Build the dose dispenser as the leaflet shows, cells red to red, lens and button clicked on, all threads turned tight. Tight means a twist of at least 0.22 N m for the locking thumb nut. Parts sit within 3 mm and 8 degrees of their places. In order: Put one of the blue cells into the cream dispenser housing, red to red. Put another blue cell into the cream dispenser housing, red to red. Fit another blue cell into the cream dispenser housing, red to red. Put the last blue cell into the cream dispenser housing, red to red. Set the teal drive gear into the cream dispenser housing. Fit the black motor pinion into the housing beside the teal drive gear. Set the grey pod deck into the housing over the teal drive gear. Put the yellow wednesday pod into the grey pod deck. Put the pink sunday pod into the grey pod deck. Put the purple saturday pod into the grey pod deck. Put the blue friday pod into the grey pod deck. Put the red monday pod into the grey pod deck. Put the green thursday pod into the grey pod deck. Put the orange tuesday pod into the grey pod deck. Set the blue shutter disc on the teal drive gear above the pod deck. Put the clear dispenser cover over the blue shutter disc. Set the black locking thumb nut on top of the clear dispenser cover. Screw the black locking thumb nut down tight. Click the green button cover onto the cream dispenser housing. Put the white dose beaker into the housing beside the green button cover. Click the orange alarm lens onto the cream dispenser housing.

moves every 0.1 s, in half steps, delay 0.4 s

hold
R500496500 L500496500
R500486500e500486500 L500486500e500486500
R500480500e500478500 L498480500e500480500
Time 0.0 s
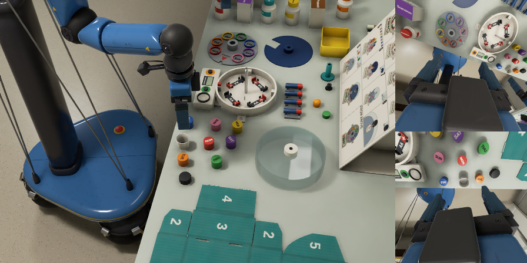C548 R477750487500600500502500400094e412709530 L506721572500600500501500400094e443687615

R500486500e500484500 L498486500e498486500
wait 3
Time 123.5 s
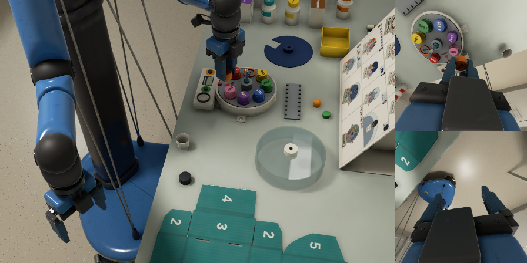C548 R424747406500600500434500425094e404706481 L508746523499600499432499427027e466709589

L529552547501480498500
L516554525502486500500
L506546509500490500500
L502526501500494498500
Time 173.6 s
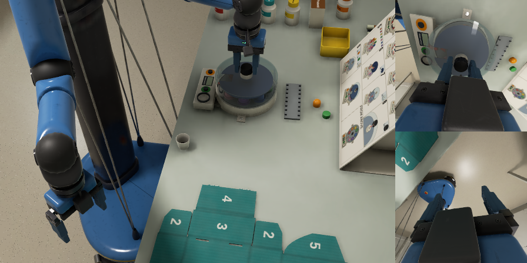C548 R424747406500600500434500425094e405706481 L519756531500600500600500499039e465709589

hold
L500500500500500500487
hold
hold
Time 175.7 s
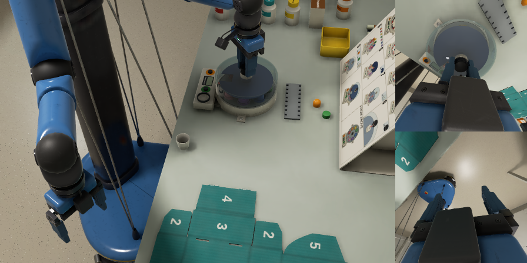C548 R424747406500600500434500425094e405706481 L520756531500600500526500404031e465709589

L497500503500604500500
L497500503500606500500
L497500503500606500500
L497500503500606500500
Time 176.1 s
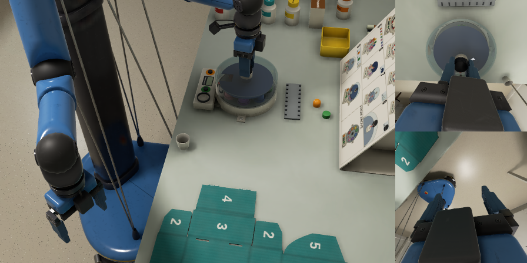C548 R424747406500600500434500425094e405706481 L520756531500600500449500414031e465709589

L497500503500606500500
L499500502500606500500
L499500502500606500500
L499500502500604500500
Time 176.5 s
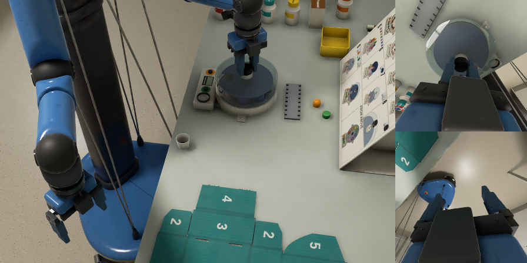C548 R424747406500600500434500425094e404706481 L519756531500600500402500478031e465709589

L499500502500604498500
L499500502500606498500
L499500502500606500500
L500500502500604500500
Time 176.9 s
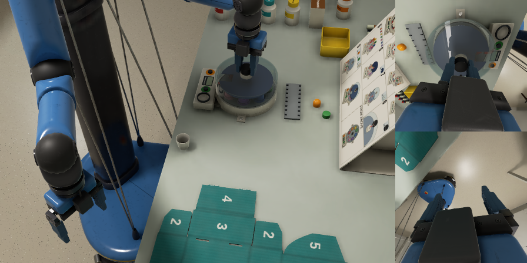C548 R424747406500600500434500425094e404706481 L519756531500600500417500556031e465709589

L500500502500606500500
L500500502500606500500
L500500502500598500500
L500500502500560500500
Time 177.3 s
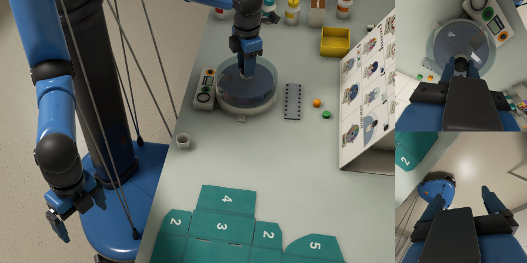C548 R424747406500600500434500425094e405706481 L519756531500600500483500599031e465709589

L500500500500520500500
hold
hold
L500500500500500500510
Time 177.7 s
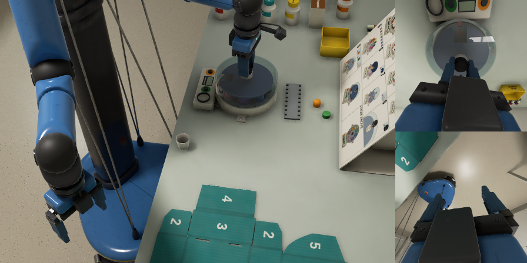C548 R424747406500600500434500425094e404706481 L519756531500600500548500588031e465709589

L500500500500500500508
hold
hold
L500500502500476500500
L500498502500432500500
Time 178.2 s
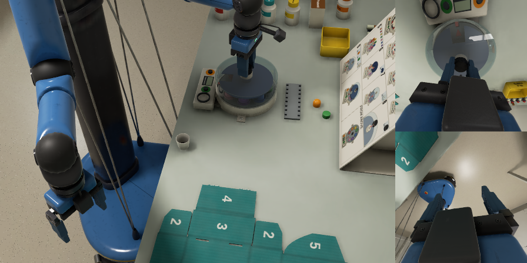C548 R424747406500600500434500425094e405706481 L519756531500600500549500587035e465709589

L500498500500404500500
L500500500500396500500
L500500500500394500500
L498500500500394500500
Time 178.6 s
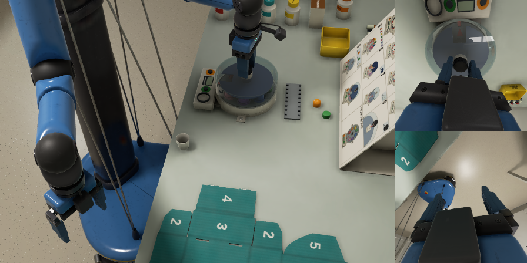C548 R424747406500600500434500425094e405706481 L519756532500600500526500596039e465709589

L498500500500394500500
L500500500500394500500
L500498500500394500500
L500498500500394500500
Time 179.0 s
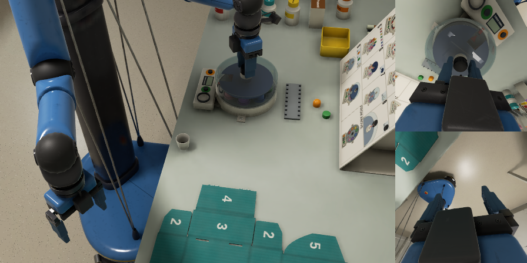C548 R424747406500600500434500425094e405706481 L519756532500600500448500586039e465709589

L500500500500394500500
L500500500500394500500
L500500500500394500500
L500500500500394500500
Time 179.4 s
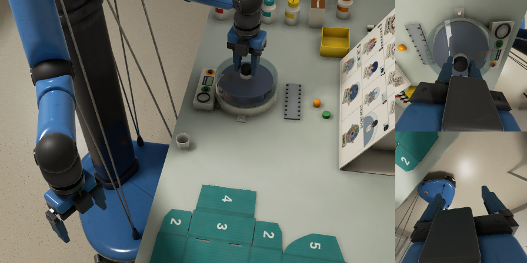C548 R424747406500600500434500425094e405706481 L519756532500600500402500521039e465709589

L500500500500394500500
L500500500500394500500
L500500500500394500500
L500498500500394500500
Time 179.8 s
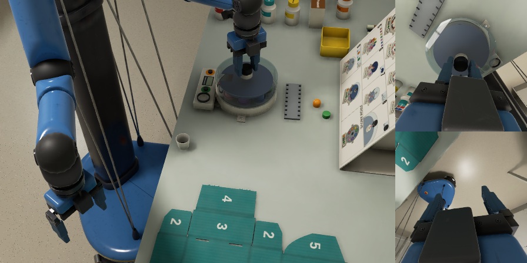C548 R424747406500600500434500425094e405706481 L519756532500600500418500443039e465709589

L500498500500394500500
L500500500500394500500
L500500500500394500500
L500500500498394500500
